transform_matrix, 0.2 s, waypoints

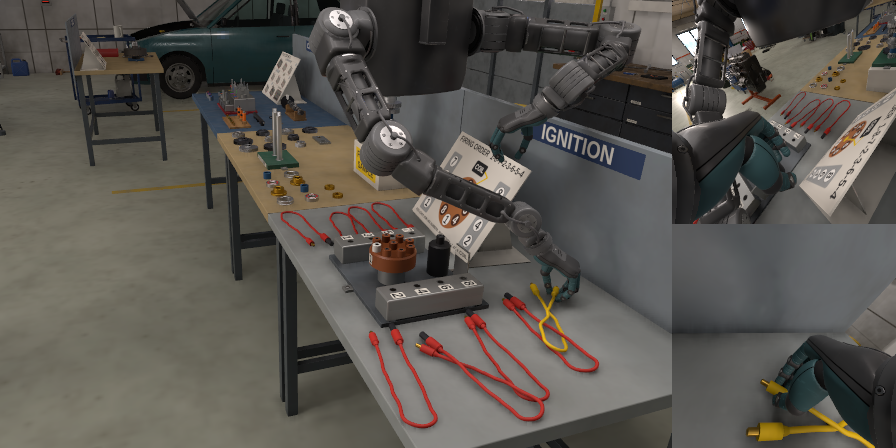R 507 134 817, -12 14 -98, 77 64 0, 10, tips 15 31 124, 22 56 126, 3 55 125, -13 51 122. L 313 108 1113, -16 13 -98, 60 80 1, 25, tips 15 -27 124, 21 -67 125, 4 -67 125, -12 -67 122. Base. Camera 1330 -917 1500, -81 43 -39, 46 89 2
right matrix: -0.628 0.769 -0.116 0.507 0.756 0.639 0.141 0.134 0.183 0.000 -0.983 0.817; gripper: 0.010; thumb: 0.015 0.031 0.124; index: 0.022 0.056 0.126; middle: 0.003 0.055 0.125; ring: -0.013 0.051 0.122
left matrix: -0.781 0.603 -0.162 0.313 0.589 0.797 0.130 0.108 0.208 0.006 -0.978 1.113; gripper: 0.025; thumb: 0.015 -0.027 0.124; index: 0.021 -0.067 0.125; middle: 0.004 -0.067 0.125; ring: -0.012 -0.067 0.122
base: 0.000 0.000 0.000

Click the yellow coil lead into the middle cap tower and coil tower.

right matrix: -0.629 0.769 -0.117 0.507 0.756 0.639 0.141 0.134 0.183 0.000 -0.983 0.810; gripper: 0.000; thumb: 0.016 0.035 0.123; index: 0.021 0.060 0.125; middle: 0.004 0.061 0.125; ring: -0.013 0.059 0.122
left matrix: -0.781 0.604 -0.157 0.313 0.591 0.797 0.125 0.108 0.201 0.005 -0.980 1.112; thumb: 0.015 -0.026 0.124; index: 0.021 -0.067 0.126; middle: 0.004 -0.066 0.125
base: 0.000 0.000 0.001
